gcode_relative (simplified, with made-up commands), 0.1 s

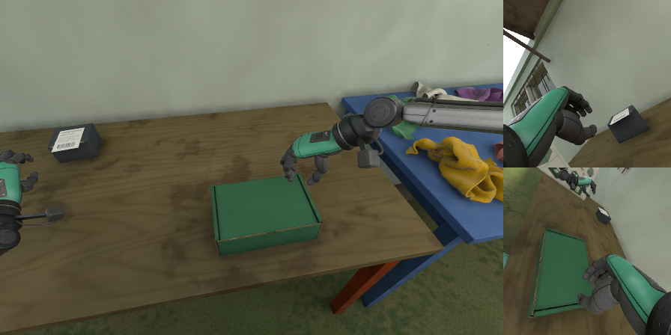R 487 -115 935, 1 3 -100, 33 94 4, 30, tips 15 25 124, 21 69 125, 4 70 126, -12 70 121, -27 72 109. L 540 571 916, 81 34 -47, -43 -18 -88, 25, tips 15 -27 124, 21 -66 125, 4 -67 125, -13 -67 122, -28 -69 109. Base. Head 0 40. Camera 125 3 1334, 71 0 -71, 0 -100 0

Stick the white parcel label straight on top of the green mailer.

T1 G91 G1 X0.0 Y0.0 Z0.0 A0.0 B0.0 C0.0 S29.8
T2 G91 G1 X0.1 Y0.2 Z-0.3 A0.0 B0.0 C0.0 S24.5
M100 (base) 11.8 16.4 -1.3
